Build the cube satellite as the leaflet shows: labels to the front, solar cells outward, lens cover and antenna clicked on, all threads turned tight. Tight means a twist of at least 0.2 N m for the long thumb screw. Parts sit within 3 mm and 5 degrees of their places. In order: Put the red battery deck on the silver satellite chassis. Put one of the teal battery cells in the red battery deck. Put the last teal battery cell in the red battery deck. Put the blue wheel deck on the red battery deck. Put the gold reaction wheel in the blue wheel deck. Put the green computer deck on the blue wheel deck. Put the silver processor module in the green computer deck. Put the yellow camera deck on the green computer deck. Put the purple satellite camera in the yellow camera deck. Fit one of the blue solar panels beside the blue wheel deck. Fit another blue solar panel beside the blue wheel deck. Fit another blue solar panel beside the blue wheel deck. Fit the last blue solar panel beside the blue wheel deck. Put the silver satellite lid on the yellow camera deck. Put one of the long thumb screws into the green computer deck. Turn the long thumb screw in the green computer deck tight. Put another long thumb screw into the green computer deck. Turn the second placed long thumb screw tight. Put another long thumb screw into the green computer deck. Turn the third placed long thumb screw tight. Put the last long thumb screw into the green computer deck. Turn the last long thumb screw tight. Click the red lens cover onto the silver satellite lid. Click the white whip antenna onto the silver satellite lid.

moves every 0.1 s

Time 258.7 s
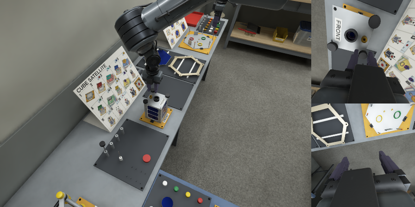C550 R606649558500600500543500590094e642516580 L497680425501600500403500524030e488563368

L500500500500447500500
L500500500500447500500
L500500500499448500500
L500501500499448500500e506508496
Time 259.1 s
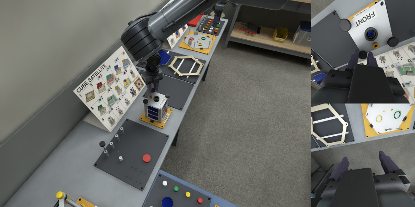C550 R606649558500600500543500590094e642516580 L497680425501600500416501445030e492568363

L500501501500447501500
L499500500500447500500
L500500499500447500500
L500500500500447500500
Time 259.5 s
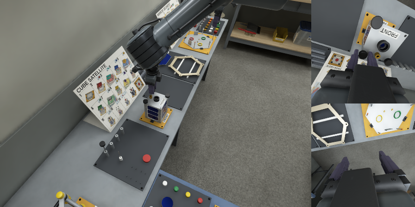C550 R606649558500600500543500590094e642516580 L497680425500600500483500401030e496572361

L501500500500447500500
L500500500500447500500
L500500500500447500500
L500500501500447500500e507508498
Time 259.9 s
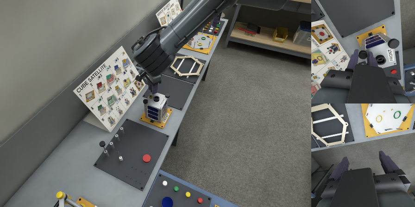C550 R606649558500600500543500590094e642516580 L497680425500600501560500420030e501576358

L500500501500448500500
L500500500500448500500
L501501500500447499500
L500501500500447499500
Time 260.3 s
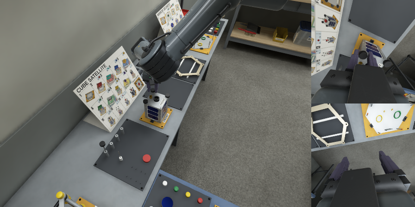C550 R606649558500600500543500590094e642516580 L498680425500600500599500489030e505580357

L499500500500447500500
L500500500499447500500
L500500500500447500500e509508500
L500500500500447500500
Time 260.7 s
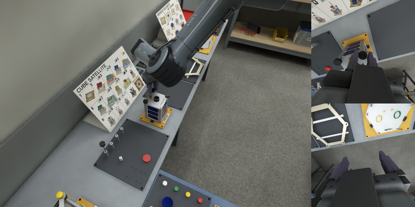C550 R606649558500600500543500590094e642516580 L497680426500600500576500565030e510585356

L500500499500447500500
L501500501500447500500
L500500500500448500500
L500500500500451500500
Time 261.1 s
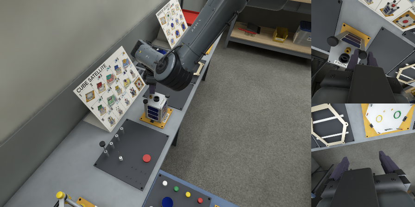C550 R606649558500600500543500590094e642516580 L497680426500600500504500600030e515589356

L500500500500470500500
L500500501500490500500
hold
L500500500500500500470
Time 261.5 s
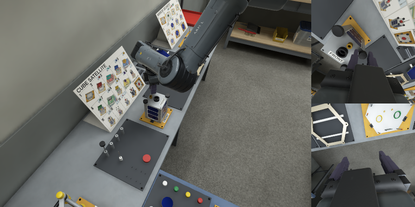C550 R606649558500600500543500590094e642516580 L497680425500600500477500597030e518591356

hold
hold
hold
hold
hold
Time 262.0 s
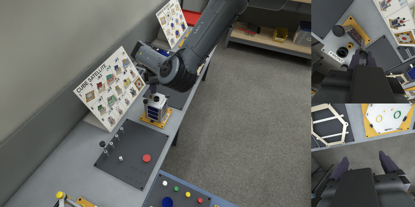C550 R606649558500600500543500590094e642516580 L497680425500600500477500597023e518591356

hold
hold
L500500501500523500500e491493499
L500500501500546500500
L500500501500552500500
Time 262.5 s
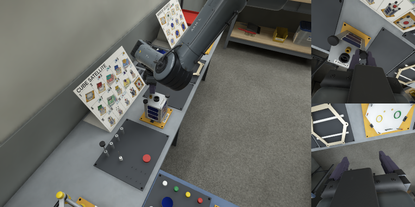C550 R606649558500600500543500590094e642516580 L497680425500600500522500598023e514589356

L500500501500553500500
L500500501500553500500
L500500501500553500500
L500500500500553500500
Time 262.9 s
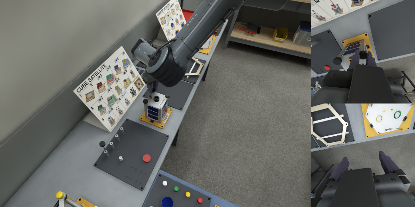C550 R606649558500600500543500590094e642516580 L497680425500600500586500551023e509584356

L500500500500553500500
L500500500500553500500e487488503
L500500500500553500500
L500500500500553500500
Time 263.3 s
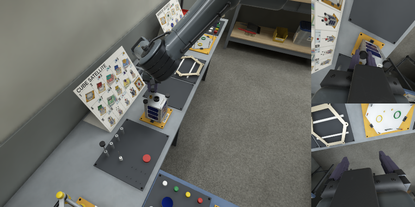C550 R606649558500600500543500590094e642516580 L497680425500600500596500472023e504580357

L500500500500552500500
L500500500500553500500
L499500500500553500500
L499500500500553500500
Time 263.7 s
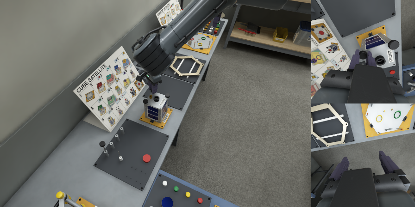C550 R606649558500600500543500590094e642516580 L498680425500600500545500411023e500576359

L499500500500553500500
L499500501500553500500e488489506
L499500501500553500500
L499500501500553500500
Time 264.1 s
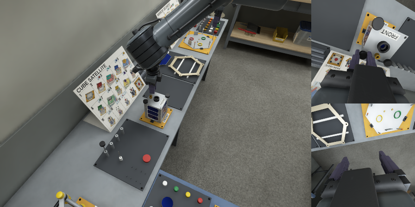C550 R606649558500600500543500590094e642516580 L498680425500600500466500406023e495571361

L499500501500553500500
L499500501500553500500
L499500501500553500500
L499500501500552500500
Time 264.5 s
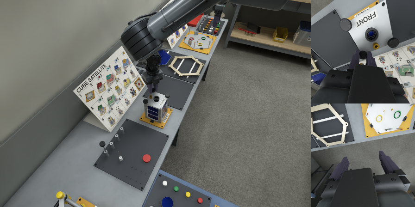C550 R606649558500600500543500590094e642516580 L498680425500600500408500461023e492567364

L499500501500552500500e490488510
L499500501500553500500
L500500501500554500500
L500500501500553500500
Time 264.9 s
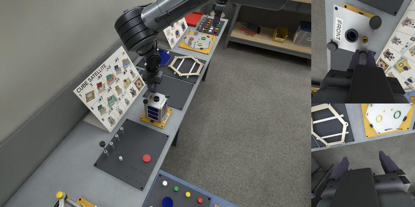C550 R606649558500600500543500590094e642516580 L497680425500600500409500541023e488562368

L500500501500553500500
L500500501500553500500
L500500501500549500510
L500500501500530500507
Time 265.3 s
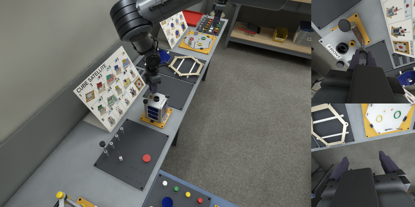C550 R606649558500600500543500590094e642516580 L497680425500600500460500592023e485558373

L500500501500510500500
hold
L500500499500496500500
L500500499500477500500
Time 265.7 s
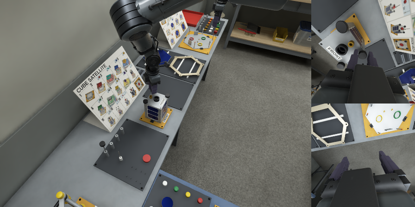C550 R606649558500600500543500590094e642516580 L497680425500600500457500590030e484557374

L500500500500457500500
L500501500500448500500e507510490
L500501499500447500500
L500500500500447500500
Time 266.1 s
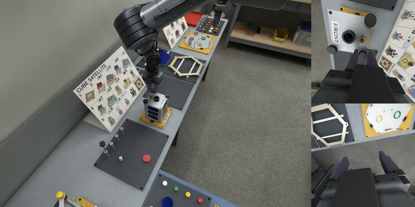C550 R606649558500600500543500590094e642516580 L497680425500600500406500533030e487562369

L500500500500447500500
L500500500500448500500
L500500500500448500500
L500500500500447500500
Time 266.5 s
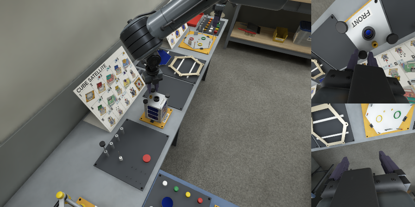C550 R606649558500600500543500590094e642516580 L497680425500600500411500454030e491567365

L500500500500447500500
L500500500500447500500e507508495
L500500500500447500500
L499500500500447500500
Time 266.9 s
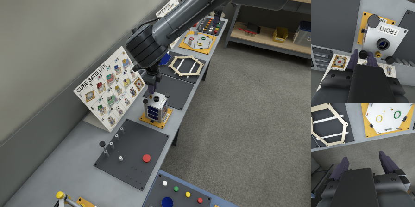C550 R606649558500600500543500590094e642516580 L497680425500600500473500404030e495571362

L500501500500447500500
L500500500499448500500
L500500500500447500500
L500500500500447500500
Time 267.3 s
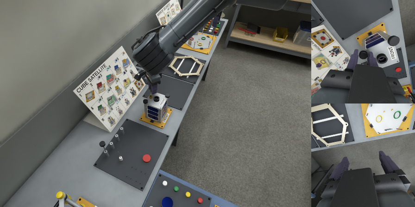C550 R606649558500600500543500590094e642516580 L497680425500600500552500414030e499575359

L501500500500447500500e508508497
L500500501500447500500
L500500500500448500500
L500500500500447500500
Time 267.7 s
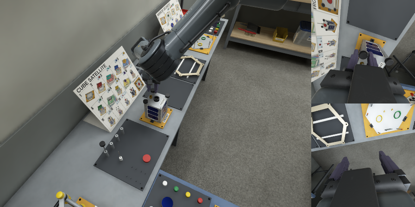C550 R606649558500600500543500590094e642516580 L497680425500600500598500479030e504579357

L500500500500447500500
L500500500500447500500
L500500500500447499500
L500501501500447499500e509508500
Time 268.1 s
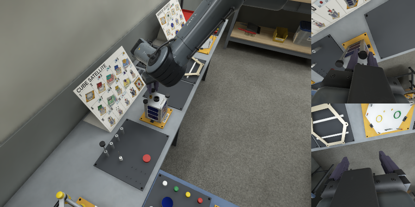C550 R606649558500600500543500590094e642516580 L497680425501600501582499557030e509584356

L500501500500447500500
L500500500500447500500
L501500500500448500500
L500500500499448500500
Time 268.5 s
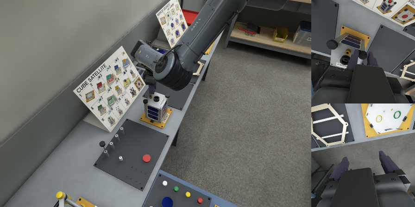C550 R606649558500600500543500590094e642516580 L497680425500600500515500599030e514588356

L500500500499451500500
L500500500500470500500
L500500500500490500500
hold
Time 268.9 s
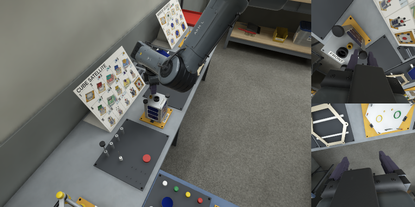C550 R606649558500600500543500590094e642516580 L497680425500600500477500597030e518591356

L500500501500500500470
L500500500e497498499
hold
hold
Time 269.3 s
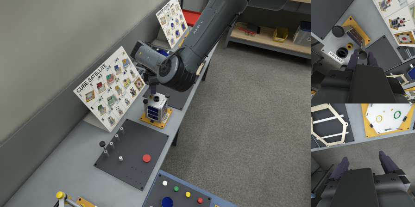C550 R606649558500600500543500590094e642516580 L497680425500600500477500597026e517591356

hold
hold
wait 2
L501500501500523500500
L501500501500546500500
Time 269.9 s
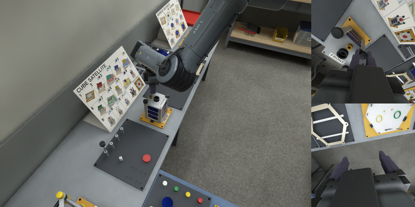C550 R606649558500600500543500590094e642516580 L497680425500600500492500600023e516590356

L501500501500552500500
L501500501500552500500
L501500500500553500500
L501500500500553500500e486488501
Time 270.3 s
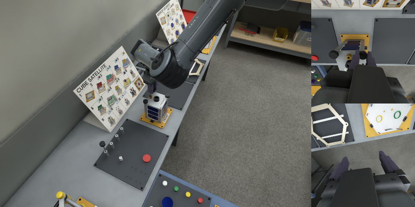C550 R606649558500600500543500590094e642516580 L497680425500600500566500575023e511586356

L501500500500553500500
L500500500500553500500
L500500500500553500500
L500500500500553500500
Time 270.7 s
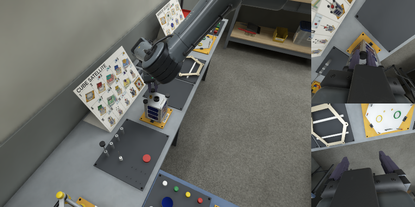C550 R606649558500600500543500590094e642516580 L497680426500600500600500502023e505581357

L500500499500553500500
L500500499500553500500
L499500499500553500500
L499500500500553500500e488489505
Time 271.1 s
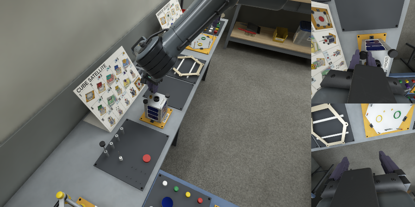C550 R606649558500600500543500590094e642516580 L498680426500600500570500429023e501577358

L499500500500553500500
L499500500500553501500
L498500500500553501500
L498500500500552500500
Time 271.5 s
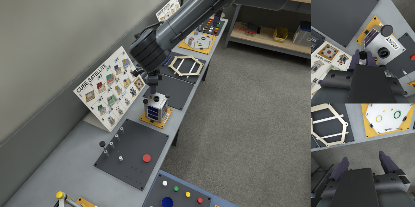C550 R606649558500600500543500590094e642516580 L498680425500600500495500400023e497573361

L498500501500552500500
L498500501501553501500e489488507
L498500501501553501500
L499500501501553500500
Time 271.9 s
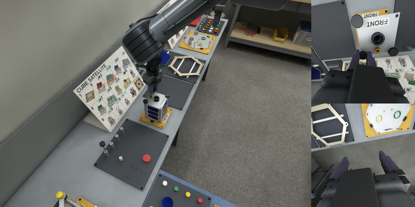C550 R606649558500600500543500590094e642516580 L498680425500600500424500435023e492568364

L499500501500553500500
L499500502500553500500
L499500502501553500500
L499500502501553500500
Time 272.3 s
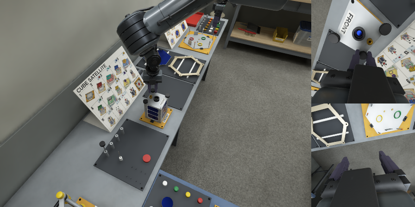C550 R606649558500600500543500590094e642516580 L497680425500600500401500511023e489564367

L500500502500553500500
L500500502500553500500
L500500502500553500500e491487514
L500500501500549500510
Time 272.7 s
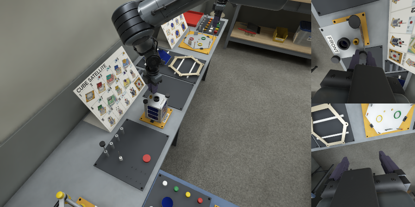C550 R606649558500600500543500590094e642516580 L497680425500600500440500580023e485559372

L500499501500530500507
L500499501500510500500
hold
hold
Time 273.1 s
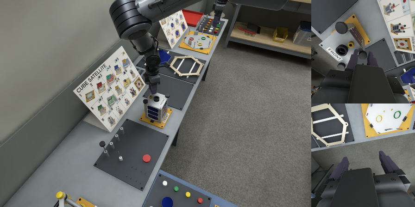C550 R606649558500600500543500590094e642516580 L497680425500600500464500593030e484557374

hold
L500501500500496500500
L501501500500477500500
L501500499500457500500
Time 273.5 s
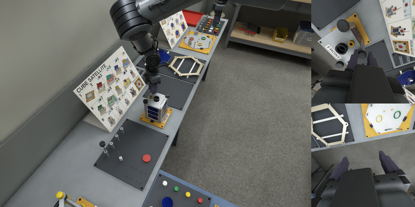C550 R606649558500600500543500590094e642516580 L497680426500600500450500586030e485558373

L500500499500449500500
L499500500500447500500
L500500501500447500500
L500500499500447500500
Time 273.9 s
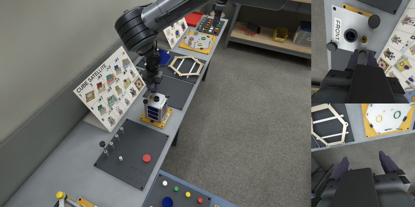C550 R606649558500600500543500590094e642516580 L497680426500600500403500524030e488563368

L500500500500447500500
L500501500500448500500e507509493
L500501500500447500500
L500500500500447500500
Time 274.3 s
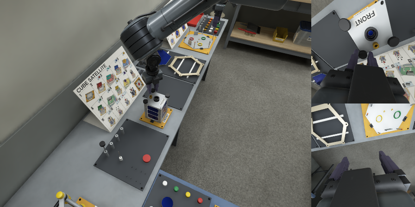C550 R606649558500600500543500590094e642516580 L497680425500600500416500445030e492568364

L500500500500447500500
L500500500500447500500
L500500500500447500500
L500500500500447500500
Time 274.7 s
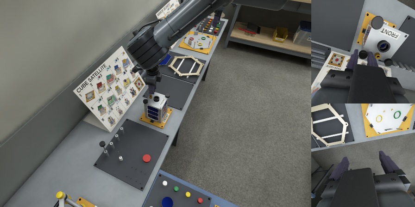C550 R606649558500600500543500590094e642516580 L497680426500600501483501401030e496572361

L500500500499448500500e507507497
L500500500499447500500
L500500501500447500500
L501500500500447500500
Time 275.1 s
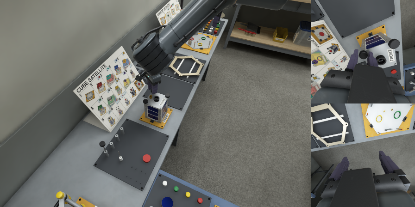C550 R606649558500600500543500590094e642516580 L497680426500600500560500420030e500576359

L500500500500447500500
L500500500500447500500
L500500500500448500500
L500501500500447500500e508508498
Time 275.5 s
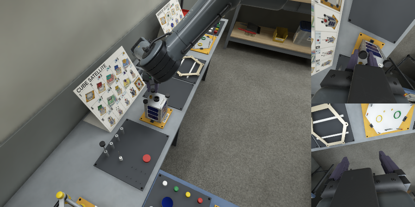C550 R606649558500600500543500590094e642516580 L497680425500600500599500489030e505581357

L500501500500447500500
L500500500500447500500
L501500500500447500500
L500500500500447500500
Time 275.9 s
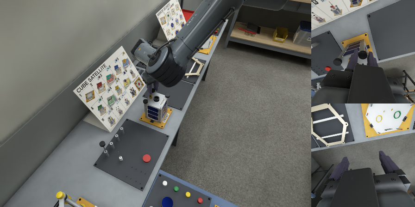C550 R606649558500600500543500590094e642516580 L497680425500600500576500565030e510585356

L500500500500447499500
L500500500500447500500
L500500500500448500500e511509501
L500500500500451500500
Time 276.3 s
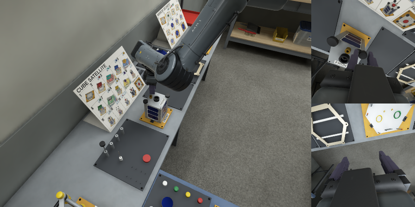C550 R606649558500600500543500590094e642516580 L497680425500600500504500600030e516589356

L500500500500470500500
L501500500500490500500
hold
L499500501500500500470
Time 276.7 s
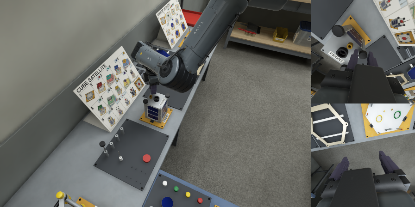C550 R606649558500600500543500590094e642516580 L497680425500600500477500597030e518591356

hold
L500500500
hold
hold
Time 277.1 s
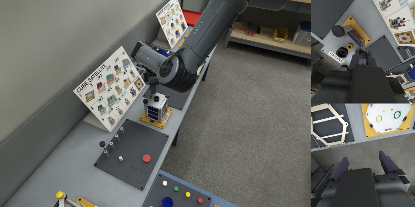C550 R606649558500600500543500590094e642516580 L497680425500600500477500597024e518591356

hold
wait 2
L500500501500523500500
L500500501500546500500
L500500501500552500500
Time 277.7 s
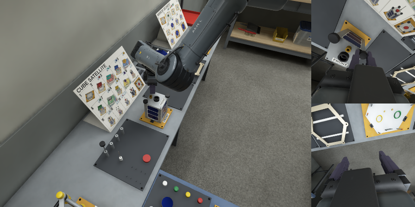C550 R606649558500600500543500590094e642516580 L497680425500600500512500599024e515589356

L500500500500552500500
L500500500500553500500e485488501
L500500500500553500500
L500500500500553500500
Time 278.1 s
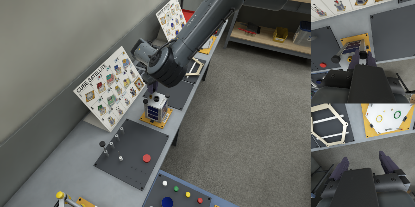C550 R606649558500600500543500590094e642516580 L497680425500600500580500559024e509584356

L500500500500553500500
L500500500500553500500
L500500500500553500500
L500500500500553500500
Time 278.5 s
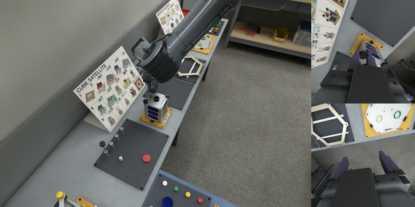C550 R606649558500600500543500590094e642516580 L498680425500600500598500482024e504580357

L499500500500553500500e488488503
L499500500500552500500
L499500500500553500500
L499500500500553500500
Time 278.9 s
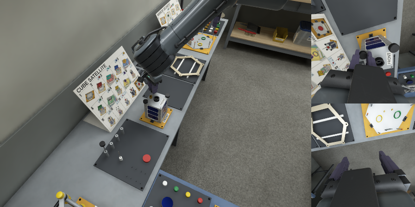C550 R606649558500600500543500590094e642516580 L498680425500600500554500416024e500576359

L499500500500553500500
L499500500500553500500
L499499500500553500500
L499499501500553500500e489488507
